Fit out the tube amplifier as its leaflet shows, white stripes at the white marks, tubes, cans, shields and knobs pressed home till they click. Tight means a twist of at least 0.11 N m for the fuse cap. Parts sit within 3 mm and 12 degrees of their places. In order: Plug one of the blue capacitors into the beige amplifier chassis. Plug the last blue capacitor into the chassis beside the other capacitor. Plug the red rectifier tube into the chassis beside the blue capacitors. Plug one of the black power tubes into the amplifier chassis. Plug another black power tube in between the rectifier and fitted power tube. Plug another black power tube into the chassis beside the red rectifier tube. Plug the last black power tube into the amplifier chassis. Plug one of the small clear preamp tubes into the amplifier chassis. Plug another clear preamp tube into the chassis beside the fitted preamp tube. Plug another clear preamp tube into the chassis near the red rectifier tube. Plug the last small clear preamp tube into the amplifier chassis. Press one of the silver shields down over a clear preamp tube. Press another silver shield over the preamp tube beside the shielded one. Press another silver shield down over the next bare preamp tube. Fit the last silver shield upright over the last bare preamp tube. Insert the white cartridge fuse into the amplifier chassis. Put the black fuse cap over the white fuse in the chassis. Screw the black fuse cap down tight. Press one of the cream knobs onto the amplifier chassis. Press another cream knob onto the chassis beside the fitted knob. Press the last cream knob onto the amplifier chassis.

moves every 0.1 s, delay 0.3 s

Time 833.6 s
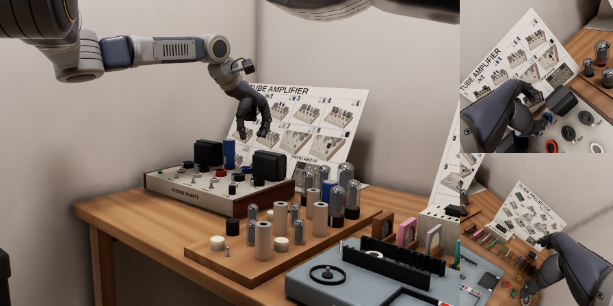C512 R605499375500600500569500572096t515488623i521606624m504606625r487607622l472604602e585496294 L523543515500600501417500444043t515482624i524425625m506424625r490460566l479460559e432496465

L534499461500513499500e521501501
L534499461500513499500e523501500
L533500461500513500500e525502499
L533501461500512500500e528500499
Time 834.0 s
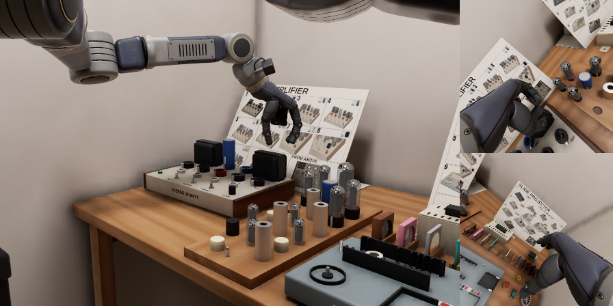C512 R605499375500600500569500572096t515488623i521606624m504606625r487607622l472604602e585495294 L539543498500600500407500463043t515482624i524425625m506424625r490460566l479460559e439496465

L531506463500510500500e526502497
L527512468500508499500e523507495
L517520479500505499500e517510495
L508525489500503500500
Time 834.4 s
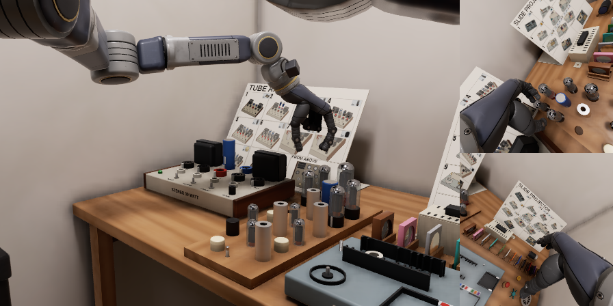C512 R605499375500600500569500572096t515488623i521606624m504606625r487607622l472604602e585495294 L553544481500600500402500480043t515482624i524425625m506424625r490460566l479460559e451497465

L502523495
L499517499
L498508500
hold
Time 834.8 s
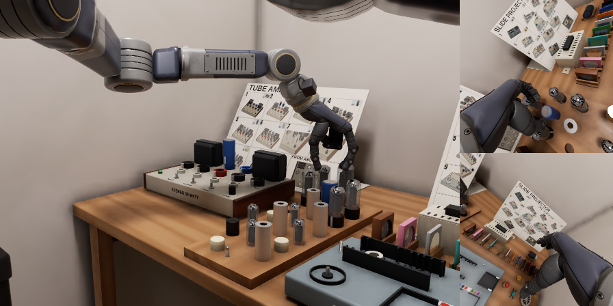C512 R605499375500600500569500572096t515488623i521606624m504606625r487607622l472604602e585496294 L559554474500600500401500486043t515482624i524425625m506424625r490460566l479460559e455501462

hold
L499507500
L499514500
L499515499
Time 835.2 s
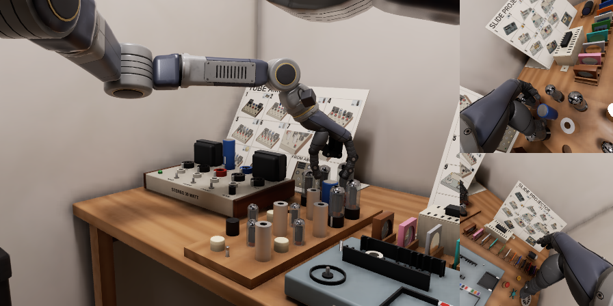C512 R605499375500600500569500572096t515488623i521606624m504606625r487607622l472604602e585496294 L559556474500600500401500486043t515482624i524425625m506424625r490460566l479460559e455503462

L499511499
L499505499
hold
hold
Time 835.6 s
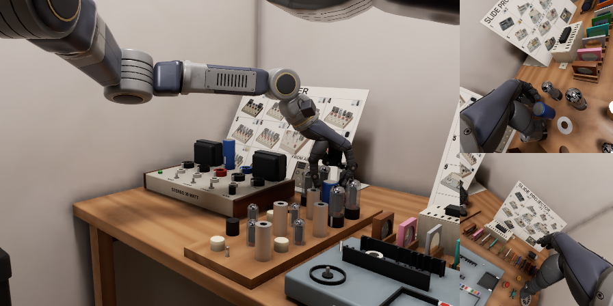C512 R605499375500600500569500572096t515488623i521606624m504606625r487607622l472604602e585496294 L559562474500600500401500486043t515482624i524425625m506424625r490460566l479460559e456506461

Lt500496500i500504500m500505500
hold
Lt500496500i500504500m500505500
Lt500496500i500504500m500505500
Li500504500m500505500
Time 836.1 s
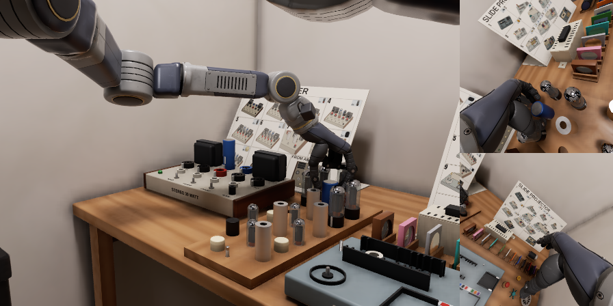C512 R605499375500600500569500572096t515488623i521606624m504606625r487607622l472604602e585496294 L559563474500600500401500486037t515480624i524427625m506428625r490460566l479460559e456506461

Lt500496500i500504500m500505500
Lt500501500i500504500m500502500
Li500504500m500499500
Lt500497500i500501500m500502500
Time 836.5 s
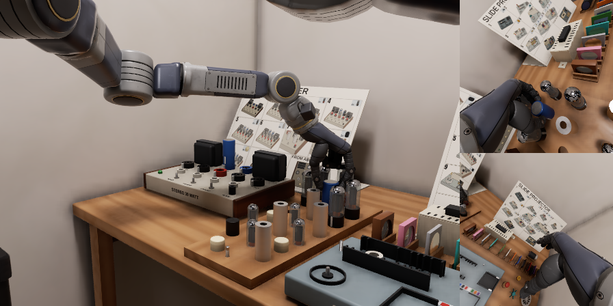C512 R605499375500600500569500572096t515488623i521606624m504606625r487607622l472604602e585496294 L559563474500600500401500486030t515477624i524432625m506433625r490460566l479460559e456506461

Lt501490498i500501499m500504498r500500498l500500499
L498500500t501488498i499502499m500505498r500500497l500500497
Lt501491498
Li499504499r500500497
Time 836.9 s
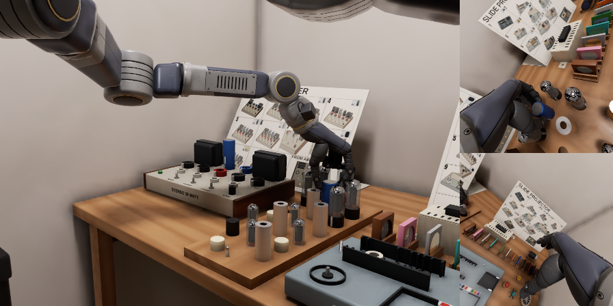C512 R605499375500600500569500572096t515488623i521606624m504606625r487607622l472604602e585496294 L559563474500600500401500486029t515477624i524433625m506434625r490460566l479460559e456506461

L499498499t500491498r500500497l501499498
L499495499l501499498
L499489500r500500497l501499498
L499481500m500505499l500500498e501489504
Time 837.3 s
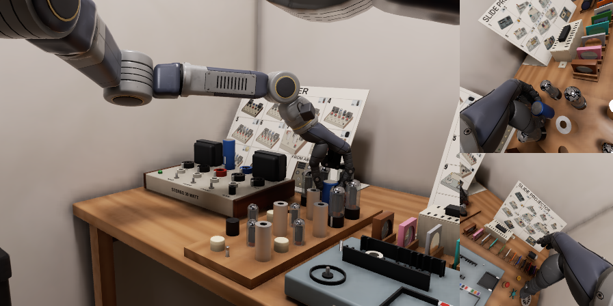C512 R605499375500600500569500572096t515488623i521606624m504606625r487607622l472604602e585496294 L559563474500600500401500486028t516476624i523433625m506434625r490460562l479460556e456506461

L499473499r500499497l500500498e500485505
L498464500t500490498i500505499l500500498e500483506
L497456501r500499498l500499498e500479507
L493454507500497500500t501489498m500506498r500499498e497477507
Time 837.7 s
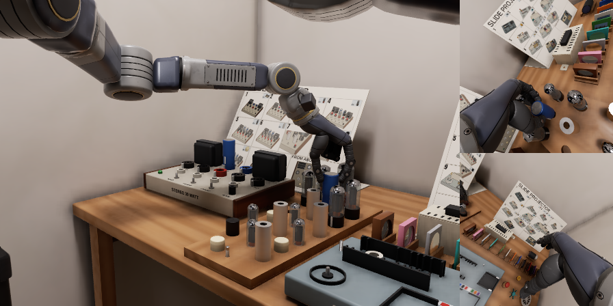C512 R605499375500600500569500572096t515488623i521606624m504606625r487607622l472604602e585495294 L559555474500600500401500486028t515476624i523433625m506433625r490460559l479459554e455502462

L486458516500492500500t501488498i499505499e491479506
L478468525499487500500r500499499l500499499e485484505
L471478532499484500500r499499499e479489504
L469486535500483500500t501488497e479492503
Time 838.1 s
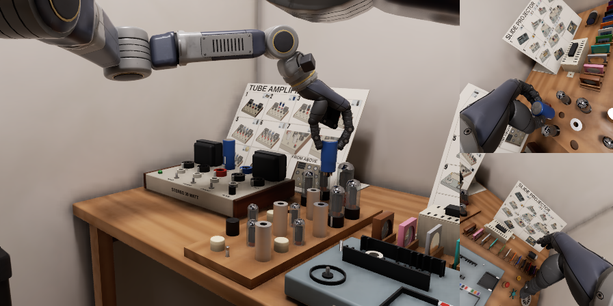C512 R605499375500600500569500572096t515488623i521606624m504606625r487607622l472604602e585495294 L556536478500600501402500480027t515475624i524433625m506434625r490458557l478458552e452493465

L470492534500483500500e482494502
L470497534500483500500e483496501
L471499533500483500500e484498500
L471499533501483500500e487497500
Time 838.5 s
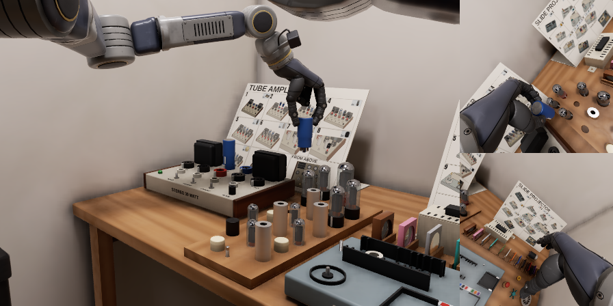C512 R605499375500600500569500572096t515488623i521606624m504606625r487607622l472604602e585496294 L543529493500600500410500456027t515475624i524433625m506433625r490458556l478458551e443489467

L470499534500483500500e489497500
L469500535500483500500e491497500
L469503536500483501500
L470509533500485501500
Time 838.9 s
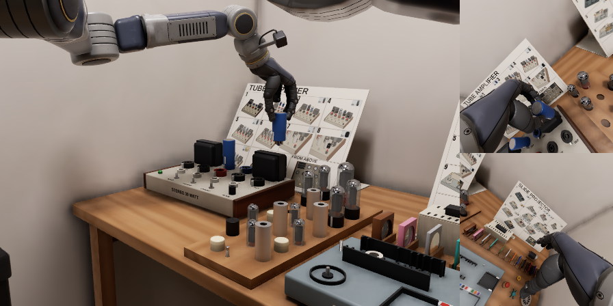C512 R605499375500600500569500572096t515488623i521606624m504606625r487607622l472604602e585496294 L531529508501600500425500434027t515475624i524432625m506433625r490458556l478458551e436487467

R499500499 L474517528501487500500
L482524520501491500500
L490529510e501512498
L497528502500499500500e502511498
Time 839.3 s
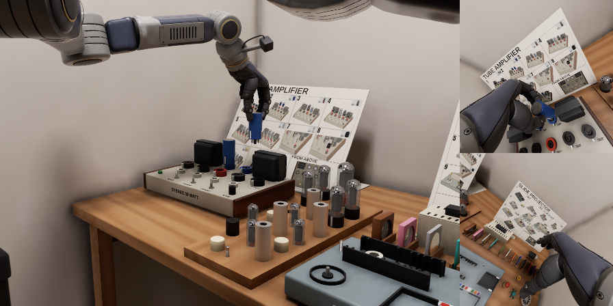C512 R605499375500600500569500572096t515488623i521606624m504606625r487607622l472604602e585496294 L518534523500600500443500418027t515475624i524433625m506433625r490458556l478458551e432489466

L499521499e502509498
L500512499
L499504499
hold
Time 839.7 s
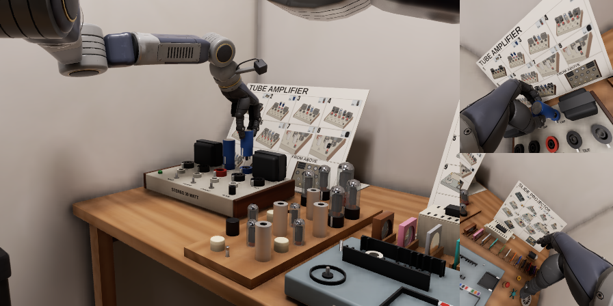C512 R605499375500600500569500572096t515488623i521606624m504606625r487607622l472604602e585496294 L516546526500600500446500416027t515475624i524432625m506433625r490458556l478458551e432494465

hold
hold
L499499499502495500500
L498500499502491500500
L498502499501494500500
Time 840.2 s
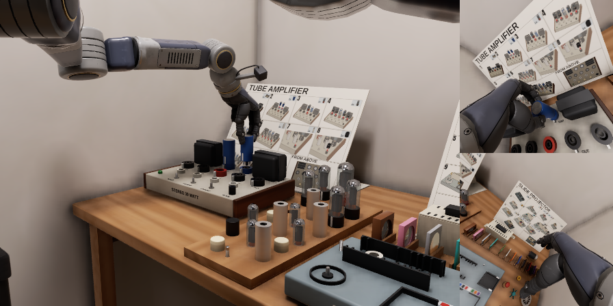C512 R605499375500600500569500572096t515488623i521606624m504606625r487607622l472604602e585496294 L516547526500600500446500416027t515475624i524432625m506433625r490458556l478458551e432495465

L499503499
L499504499
L499505499
L499504500
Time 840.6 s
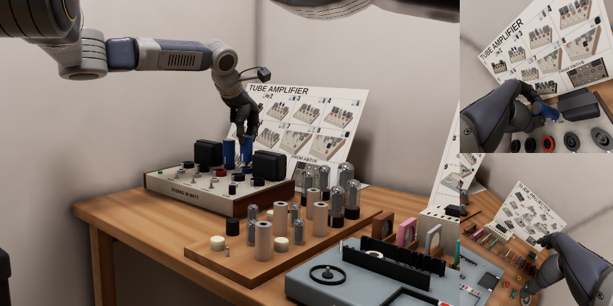C512 R605499375500600500569500572096t515488623i521606624m504606625r487607622l472604602e585496294 L515548526500600502453501412027t515475624i524432625m506433625r490458556l478458551e433495465

hold
L500499499
hold
hold
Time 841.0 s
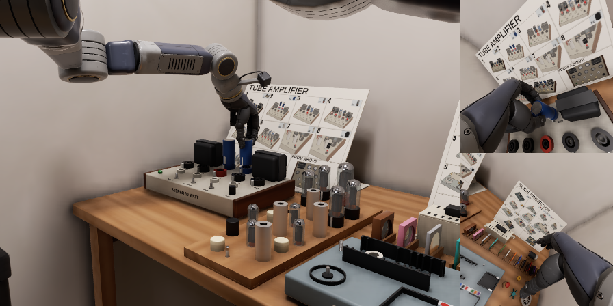C512 R605499375500600500569500572096t515488623i521606624m504606625r487607622l472604602e585496294 L515550527500600502453501412027t515475624i524433625m506433625r490458556l478458551e433496465

hold
L499502499t501479494i499511497m499511495r500500501l501501501
L499506499t503467487i498517494m499517492
L499510499t504464485i498519494m499519492
L499512499t504463485i497519494m500519492r500499499
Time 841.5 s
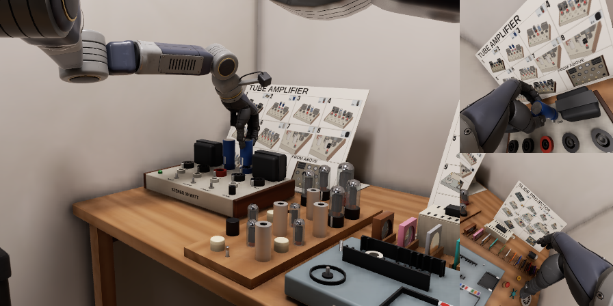C512 R605499375500600500569500572096t515488623i521606624m504606625r487607622l472604602e585496294 L515550527500600502453502412027t515475624i524433625m506433625r490458556l478458551e433496465

L499517499t504463485l500500499
L499521499e504507499
L498522499t504463484e502506499
hold
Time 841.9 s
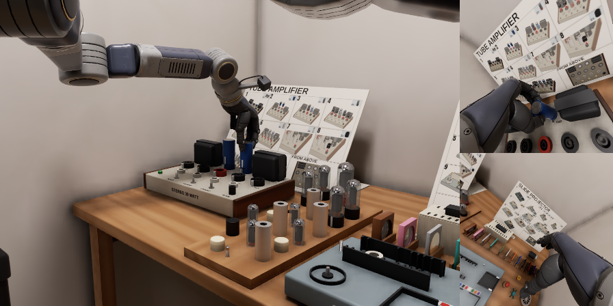C512 R605499375500600500569500572096t515488623i521606624m504606625r487607622l472604602e585495294 L515552527500600503453503412025t515474624i524434625m506434625r490457557l478459552e433498464

hold
hold
L499512499
L499504499
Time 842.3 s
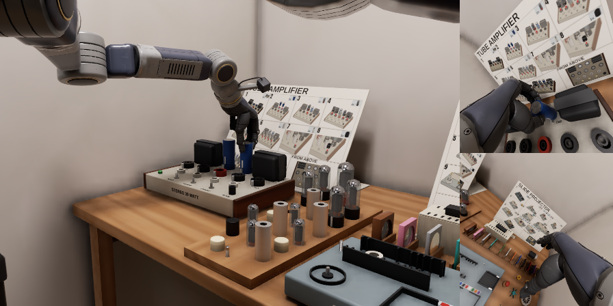C512 R605499374500600500569500573096t515488623i521606624m504606625r487607622l472604602e585496294 L515552527501600504453504412025t515474624i524434625m507435624r490457556l478459551e433498464

L499498499
L499494499
L499494499
hold
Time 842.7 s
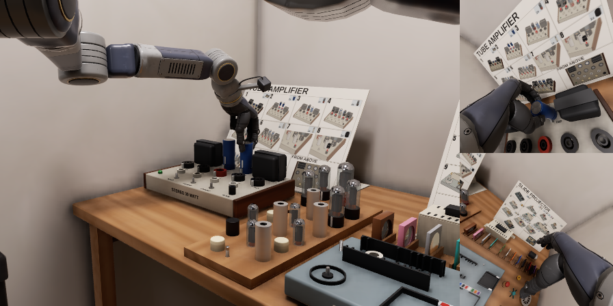C512 R605500375500600500569500572096t515488623i521606624m504606625r487607622l472604602e585496294 L515552527500600502453502412025t515474624i524434625m507435625r490457556l478459551e433497465

hold
hold
Lt503470490i498514496m499514494
Lt501489498i499505499m500505499
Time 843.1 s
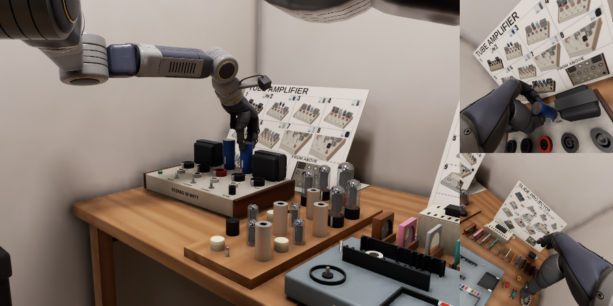C512 R605499375500600500569500572096t515488623i521606624m504606625r487607622l472604602e585496294 L515552527500600502453501412025t515475624i524434625m507435625r490457556l478459551e433497465

Lt500501500i500499500m500499500
Lt500502500i500498500m500498500
Lt500503499i500497499m500497499
Lt500503500i500496500m500496500
Lt500505500i500493500m500493500r500502504l500501504
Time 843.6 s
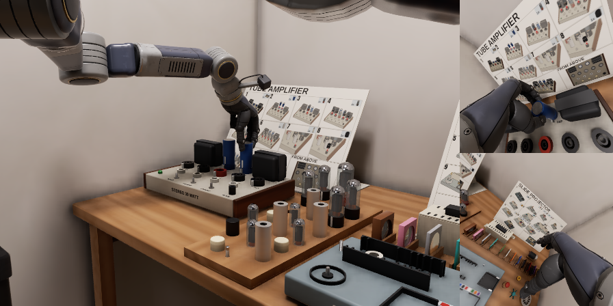C512 R605499375500600500569500572096t515488623i521606624m504606625r487607622l472604602e585496294 L515550527500600502453502412030t515478624i524432626m507433626r490457556l478459551e433497465

Lt500503500i500496500r500501503l500501503
Lr500502507l501502506
L499500498r500500504l501500503
L499498498t500499500r500500504l500500503
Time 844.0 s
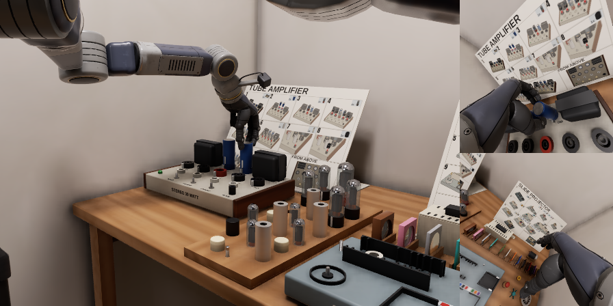C512 R605499375500600500569500572096t515488623i521606624m504606625r487607622l472604602e585496294 L515550527500600502453502412040t515482624i524426625m507427625r490458559l478459554e433496465

L499493499499499500500r500500502l500500502
L501486498t500502501i500497501m500498500r500500502
L508484493499501499500r500500502e505490503
L517485487t500502500r500500502l501500501
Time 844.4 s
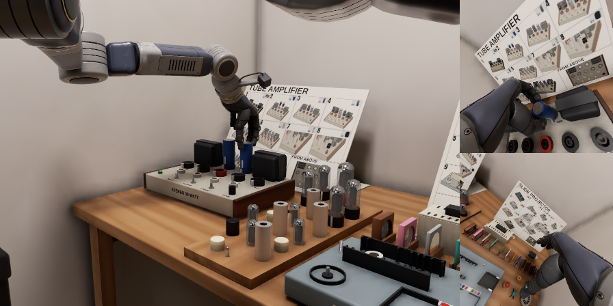C512 R605499375500600500569500572096t515488623i521606624m504606625r487607622l472604602e585496294 L515549526500600501453501412040t515481624i524426625m507425625r490459563l478460557e433496465

L526489479500502500500r500501501
L534494473500503500500r500501501
L538498471500503500500e526497501
L539499470500503500500l500501501e528497500
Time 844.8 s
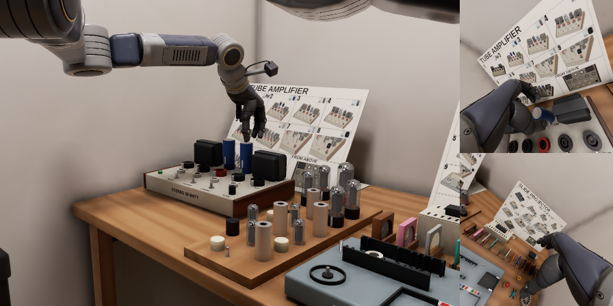C512 R605499375500600500569500572096t515488623i521606624m504606625r487607622l472604602e585496294 L522543521500600500452500412045t515483624i524424626m507423626r490459566l479460559e437493466

L538499470500504500500e530498499
L538500469500504500500e531499497
L538500470500503500500e533499495
L538500470500503500500e536497494
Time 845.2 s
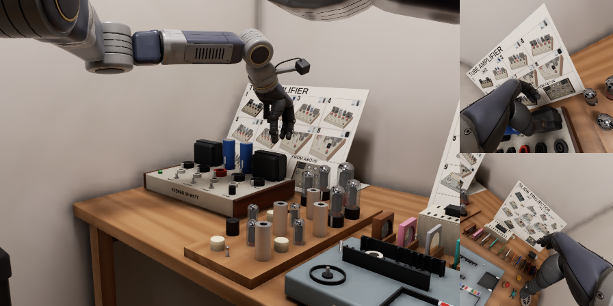C512 R605499375500600500569500572096t515488623i521606624m504606625r487607622l472604602e585496294 L540543508500600500447500415045t515483624i524424626m507423626r490460566l479461560e448492466

L538499470500504500500
L537500471500503500500
L532504475500502500500
L525508479500502499500
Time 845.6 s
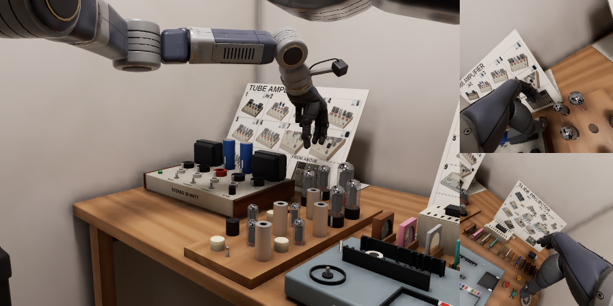C512 R605499375500600500569500572096t515488623i521606624m504606625r487607622l472604602e585496294 L557543494500600500443500418045t515483624i524424626m507423626r490460566l479461560e463491463

L515510487
L506511494
L501507498e505499498
Le503498499
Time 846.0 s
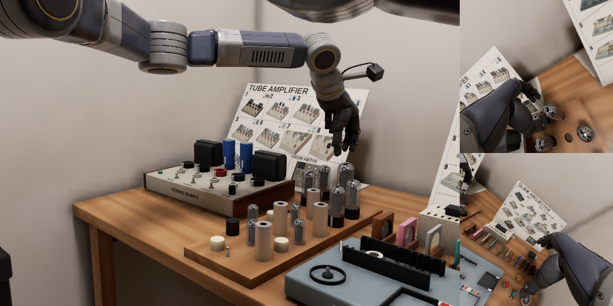C512 R605499375500600500569500572096t515488623i521606624m504606625r487607622l472604602e585496294 L569546485500600500441500420045t515483624i524424626m507423626r490460566l479461560e474492459

hold
hold
L498505500
L497512500
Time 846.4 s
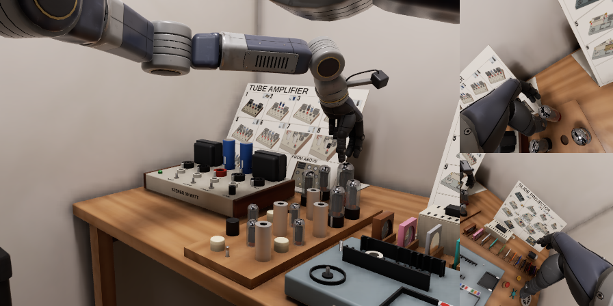C512 R605499375500600500569500572096t515488623i521606624m504606625r487607622l472604602e585496294 L570548485500600500441500420045t515483624i524424626m507423626r490460566l479461560e474492458

L497515500
L498515500
L499513500
L499509499
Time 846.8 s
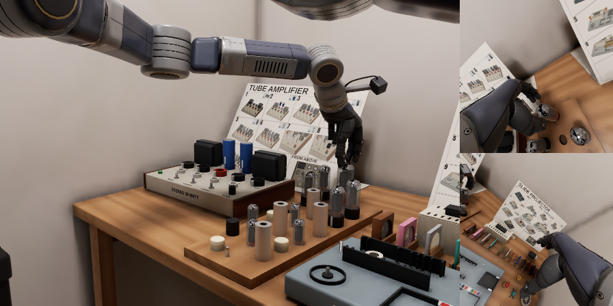C512 R605499375500600500569500572096t515488623i521606624m504606625r487607622l472604602e585496294 L569553485500600500441500420045t515483624i524424626m507423626r490460566l479461560e474495458

L498504499
hold
hold
Lt500496500i500506499m500505500
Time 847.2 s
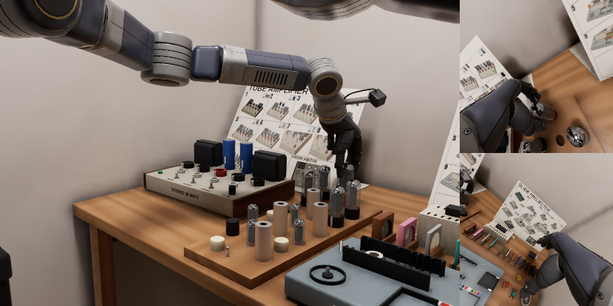C512 R605499375500600500569500572096t515488623i521606624m504606625r487607622l472604602e585496294 L570557485500600500441500420045t515483624i524424626m507423626r490460566l479461560e474497457

Lt500495500i500507499
Li500507499m500506499
Lt500496500i500505500m500506500
Lt500497500i500504500m500505500
Lt500496500i499504500m500505500
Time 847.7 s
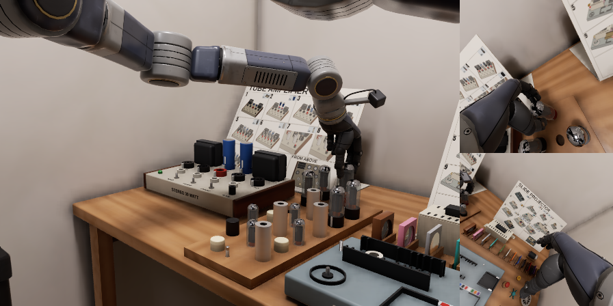C512 R605499375500600500569500572096t515488623i521606624m504606625r487607622l472604602e585496294 L570557485500600500441500420036t515480624i524429625m507428626r490460566l479461560e474497457

Lt500498500i499500500m500501500
L499500500t500493499i499502500m499502499r500500498l500499498
Lt501488497i499504499m499504498r500500497l501500497
Lt501487497i499506498m499506497l501499497
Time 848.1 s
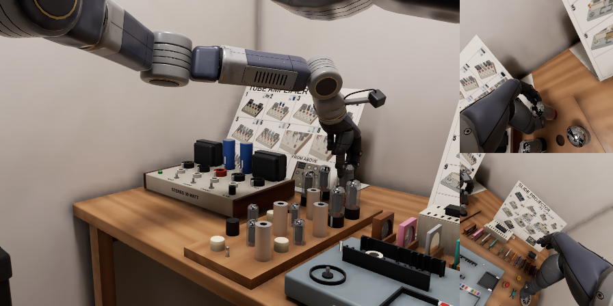C512 R605499375500600500569500572096t515488623i521606624m504606625r487607622l472604602e585496294 L570557485500600500441500420031t515479625i524433625m507432626r490460566l479461560e474497457

Lt501487497i499508498m500508498r500500497l501499497
L498499500r500500497
L498497500m500507498l500500498
L498492499r500500497l500500498
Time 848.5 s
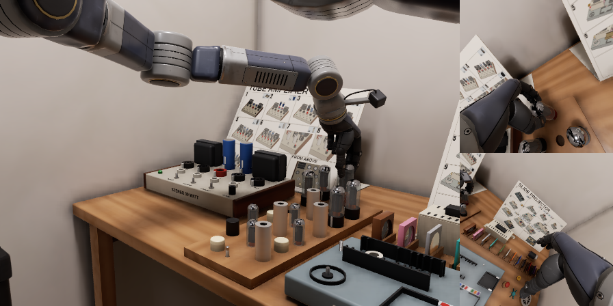C512 R605499375500600500569500572096t515488623i521606624m504606625r487607622l472604602e585496294 L570557485500600500441500420030t515477624i523432625m506432625r490460563l479461557e475497457

L499485499
L499475500r500499497l500499498e501487503
L498466500e500481505
L495458501
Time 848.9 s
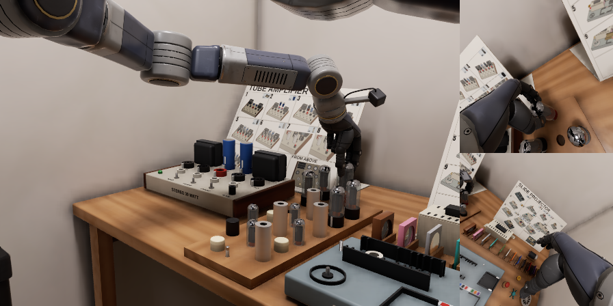C512 R605499375500600500569500572096t515488623i521606624m504606625r487607622l472604602e585496294 L570555485500600500441500420029t515477624i523433625m506433625r490460560l479460554e474496457

L491454503t500487498r500499498l500499498
L480459509
L468468514e474486512
L459479519t500486497i500506499r499499499e465489513
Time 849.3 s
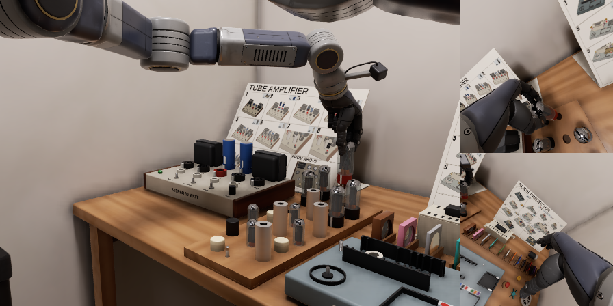C512 R605499375500600500569500572096t515488623i521606624m504606625r487607622l472604602e585496294 L569539486501600500441501420029t515477624i523433625m506433625r490459558l478459553e472488460

L454487521500499501500
L452494522
L452497522
L452500522499499500500e459505502
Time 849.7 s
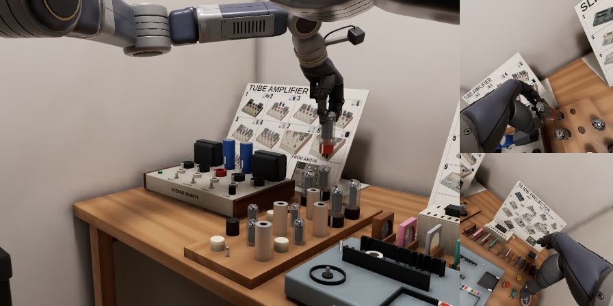C512 R605500375500600500569500573096t515488623i521606624m504606625r487607622l472604602e585496294 L554527493500600501441501419029t515477625i524433625m506433625r490458556l478458551e457483466

L453499522e462502500
L453499522500499500500e461503497
L452500521e463505495
L452500521500499500500e465506493
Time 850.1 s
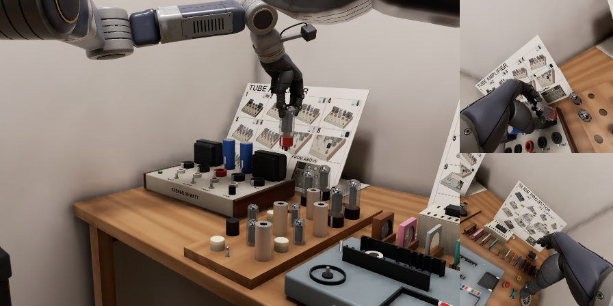C512 R605499375500600500569500572096t515488623i521606624m504606625r487607622l472604602e585496294 L533526503500600500442500419029t514477625i524433626m506433625r489458556l478458551e438485467

L454502521e468505492
L458508520e474506492
L464515517
L476523510500499500500
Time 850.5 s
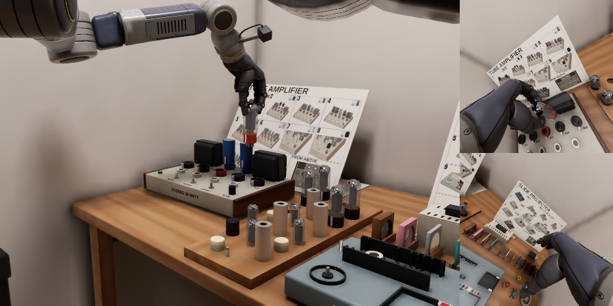C512 R605499375500600500569500572096t515488623i521606624m504606625r487607622l472604602e585496294 L512526513500600500443500418029t514477625i524433626m506433625r489458556l478458551e421487464

L488528504
L496524501
L499516499
L499508499
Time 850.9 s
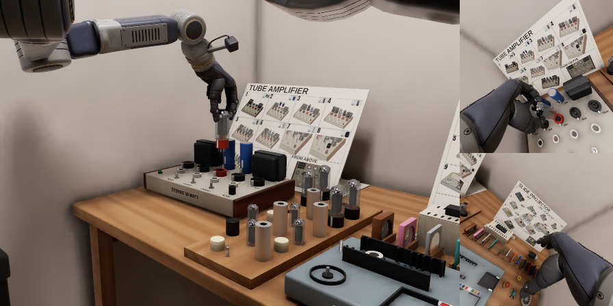C512 R605499375500600500569500572096t515488623i521606624m504606625r487607622l472604602e585496294 L499535519500600500444500417029t514477625i524433626m506433625r489458556l478458551e414494461

L499502499t502486497m500506498r500499500
hold
hold
hold
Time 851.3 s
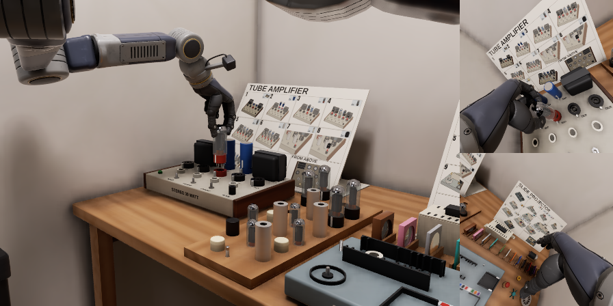C512 R605499375500600500569500572096t515488623i521606624m504606625r487607622l472604602e585496294 L499541520500600500444500417029t514477625i524433626m506433625r489458556l478458551e414497460

hold
hold
L500500499499500500500
L500502499
L499504499e500499500
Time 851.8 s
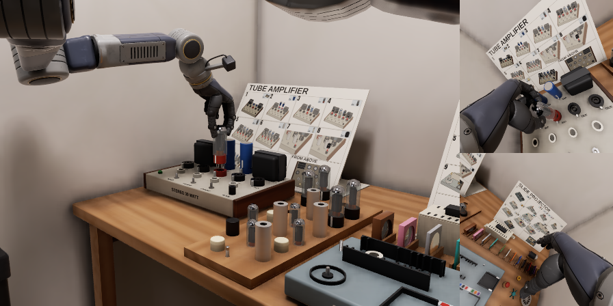C512 R605499375500600500569500572096t515488623i521606624m504606625r487607622l472604602e585496294 L499541520500600500444500417029t515477625i524433626m506433625r490457556l478458551e414497460

L499505499
L499505499500500499500
Li498507498
hold
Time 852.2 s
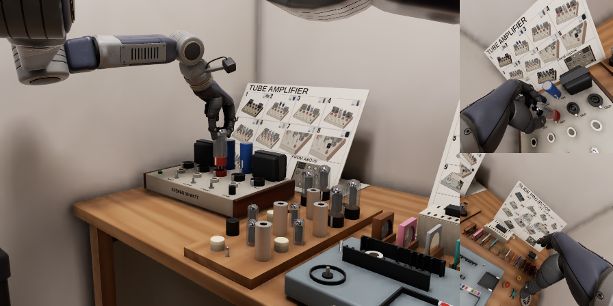C512 R605499375500600500569500572096t515488623i521606624m504606625r487607622l472604602e585496294 L499543520500600499444499417029t515477625i524433626m506433625r490457556l478458551e415496460

L500499499
hold
hold
hold
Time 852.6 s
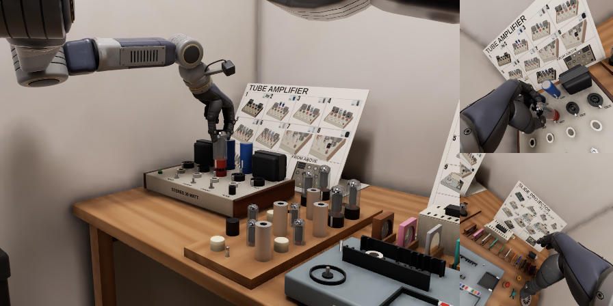C512 R605499375500600500569500572096t515488623i521606624m504606625r487607622l472604602e585496294 L499544520501600499444500417029t515477625i523433625m506433625r490457556l478458551e414497460

L499502499t502477493i499511496m500510496r500500501l500500501
L499506499t504465487i498518494m499516494
L499508499t504462485i498519494m499518493
L500509499i498520494r500500499l501500500
L499512499i497520493m500519492l501500499
L499515499i497520493
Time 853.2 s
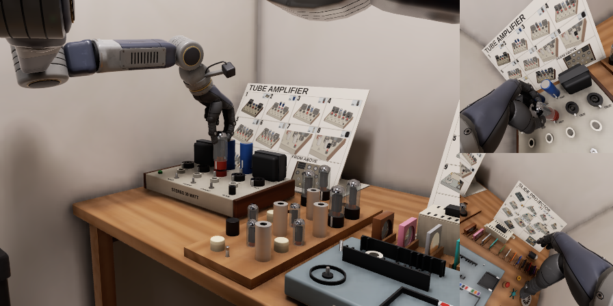C512 R605499375500600500569500572096t515488623i521606624m504606625r487607622l472604602e585496294 L499546520501600499444500417028t515476624i524433625m506433625r490457557l478458552e415498460

L499515500
hold
hold
L499508499
